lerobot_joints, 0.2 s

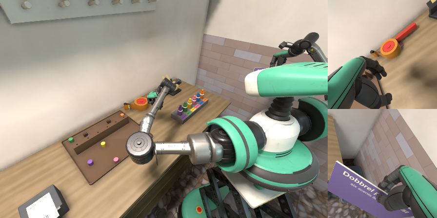R joints 130 87 -73 117 -95 106 -136, 395 -394 342, 0 0 -100, 94 -33 0, 0, tips 15 39 124, 23 52 125, 5 52 125, -10 43 56, -22 42 51. L joints 84 78 -61 121 61 -87 65, 501 329 165, 2 -2 -100, -91 -41 -1, 39, tips 15 -19 124, 24 -73 125, 6 -74 125, -10 -40 65, -21 -39 60. Torso joints 212. Base. Camera -177 538 717, 72 -27 -63, -34 -94 2
{"right_j1.pos": 129.8, "right_j2.pos": 87.1, "right_j3.pos": -73.1, "right_j4.pos": 117.1, "right_j5.pos": -95.2, "right_j6.pos": 106.4, "right_j7.pos": -136.1, "right_grip.pos": 0, "right_thumb_x.pos": 14.5, "right_thumb_y.pos": 39.0, "right_thumb_z.pos": 123.9, "right_index_x.pos": 23.1, "right_index_y.pos": 52.0, "right_index_z.pos": 125.4, "right_middle_x.pos": 5.1, "right_middle_y.pos": 52.2, "right_middle_z.pos": 125.3, "right_ring_x.pos": -10.1, "right_ring_y.pos": 43.1, "right_ring_z.pos": 55.9, "right_little_x.pos": -21.8, "right_little_y.pos": 41.6, "right_little_z.pos": 50.8, "left_j1.pos": 84.4, "left_j2.pos": 77.5, "left_j3.pos": -61.1, "left_j4.pos": 121.5, "left_j5.pos": 60.8, "left_j6.pos": -87.3, "left_j7.pos": 65.2, "left_grip.pos": 41, "left_thumb_x.pos": 15.0, "left_thumb_y.pos": -19.5, "left_thumb_z.pos": 124.1, "left_index_x.pos": 24.2, "left_index_y.pos": -73.2, "left_index_z.pos": 125.3, "left_middle_x.pos": 6.4, "left_middle_y.pos": -74.4, "left_middle_z.pos": 124.8, "left_ring_x.pos": -9.7, "left_ring_y.pos": -39.8, "left_ring_z.pos": 65.2, "left_little_x.pos": -21.5, "left_little_y.pos": -39.1, "left_little_z.pos": 59.6, "t1.pos": 211.5, "forward.pos": 0.0, "left.pos": 0.0, "turn_left.pos": 0.0}

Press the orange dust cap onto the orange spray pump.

{"right_j1.pos": 129.8, "right_j2.pos": 87.0, "right_j3.pos": -73.1, "right_j4.pos": 117.1, "right_j5.pos": -95.3, "right_j6.pos": 106.4, "right_j7.pos": -136.2, "right_grip.pos": 0, "right_thumb_x.pos": 15.7, "right_thumb_y.pos": 58.2, "right_thumb_z.pos": 116.0, "right_index_x.pos": 20.8, "right_index_y.pos": 40.8, "right_index_z.pos": 121.0, "right_middle_x.pos": 5.0, "right_middle_y.pos": 43.9, "right_middle_z.pos": 121.0, "right_ring_x.pos": -10.4, "right_ring_y.pos": 42.5, "right_ring_z.pos": 56.2, "right_little_x.pos": -21.5, "right_little_y.pos": 41.6, "right_little_z.pos": 50.8, "left_j1.pos": 83.1, "left_j2.pos": 80.0, "left_j3.pos": -60.4, "left_j4.pos": 114.6, "left_j5.pos": 61.0, "left_j6.pos": -83.6, "left_j7.pos": 60.1, "left_grip.pos": 41, "left_thumb_x.pos": 15.1, "left_thumb_y.pos": -19.1, "left_thumb_z.pos": 124.2, "left_index_x.pos": 24.1, "left_index_y.pos": -72.7, "left_index_z.pos": 125.3, "left_middle_x.pos": 6.3, "left_middle_y.pos": -75.0, "left_middle_z.pos": 124.8, "left_ring_x.pos": -9.7, "left_ring_y.pos": -40.3, "left_ring_z.pos": 66.1, "left_little_x.pos": -20.8, "left_little_y.pos": -39.5, "left_little_z.pos": 59.3, "t1.pos": 211.5, "forward.pos": 0.0, "left.pos": -0.2, "turn_left.pos": 0.0}
